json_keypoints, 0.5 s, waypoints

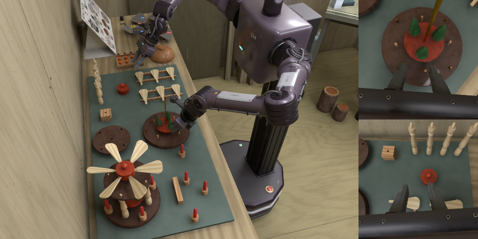R 565 -279 196, 61 1 -79, 1 -100 0, 36. L 493 97 100, 24 -42 -88, -87 -50 1, 42. Base. Camera 810 978 1127, -24 -65 -72, -94 35 0
{"right": {"points": [491.4, -279.9, 290.7, 564.7, -250.5, 196.1, 565.5, -306.7, 195.9]}, "left": {"points": [465.1, 147.2, 204.9, 466.7, 81.1, 100.1, 520.1, 112.0, 99.6]}, "base": [0.0, 0.0, 0.000]}

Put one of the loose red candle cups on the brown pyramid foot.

{"right": {"points": [491.8, -278.7, 290.9, 565.1, -249.4, 196.2, 565.9, -305.6, 196.1]}, "left": {"points": [476.4, 257.1, 214.9, 473.2, 181.2, 116.6, 532.4, 206.0, 116.6]}, "base": [-0.2, 0.0, 0.000]}
